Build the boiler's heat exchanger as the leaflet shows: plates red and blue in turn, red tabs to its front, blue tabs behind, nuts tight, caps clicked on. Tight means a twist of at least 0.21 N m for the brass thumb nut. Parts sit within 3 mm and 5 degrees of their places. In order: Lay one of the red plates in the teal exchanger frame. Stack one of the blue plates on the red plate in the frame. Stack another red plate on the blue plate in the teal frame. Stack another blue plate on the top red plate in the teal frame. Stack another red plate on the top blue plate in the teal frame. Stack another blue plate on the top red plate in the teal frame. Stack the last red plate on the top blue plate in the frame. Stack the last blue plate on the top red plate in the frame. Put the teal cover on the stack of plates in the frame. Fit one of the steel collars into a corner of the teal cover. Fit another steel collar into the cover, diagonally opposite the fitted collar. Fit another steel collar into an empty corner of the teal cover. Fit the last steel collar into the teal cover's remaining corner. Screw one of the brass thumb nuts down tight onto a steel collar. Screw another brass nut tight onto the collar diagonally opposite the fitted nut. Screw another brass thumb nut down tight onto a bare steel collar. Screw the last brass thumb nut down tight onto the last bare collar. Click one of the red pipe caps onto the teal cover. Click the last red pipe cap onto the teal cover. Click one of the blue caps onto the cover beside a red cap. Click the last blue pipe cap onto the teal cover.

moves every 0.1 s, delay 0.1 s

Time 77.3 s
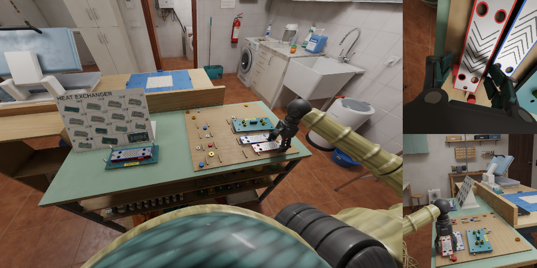C546 R606641373500600501481499598077e678606278 E481546

hold
R500500500
hold
hold
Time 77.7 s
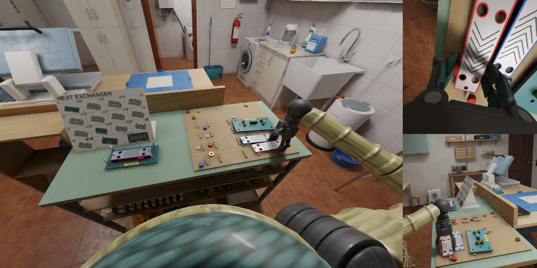C546 R606641373500600501481499598064e678606278 E481546

hold
R499491500
R499481500e500500504
R498467499e501490508
R493457499e502478514
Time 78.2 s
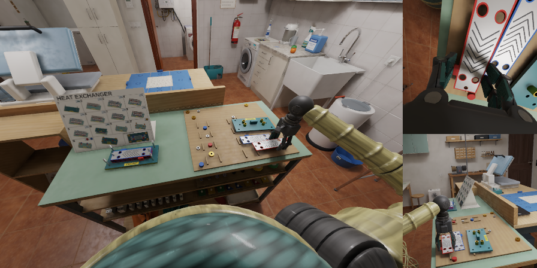C546 R606635373500600501481499598064e677606279 E481546

R476457498e501470524
R458465496
R446478495
R440490494
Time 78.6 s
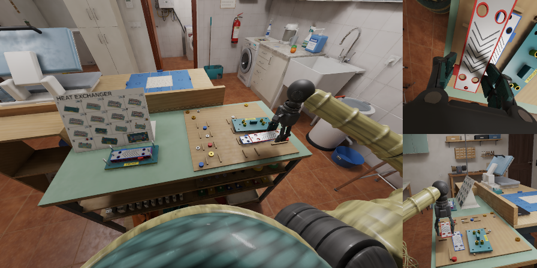C546 R593619371500600501481499598064e677594288 E481546

R438496494500501501500
R438498495
R439500495
R439500494
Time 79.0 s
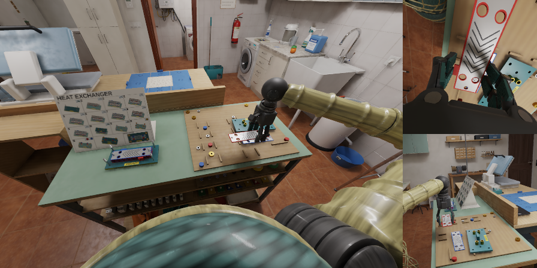C546 R567617369501600501482499598064e673573308 E481546

R438499494
R438499494
R438500494500501501500
R438500494
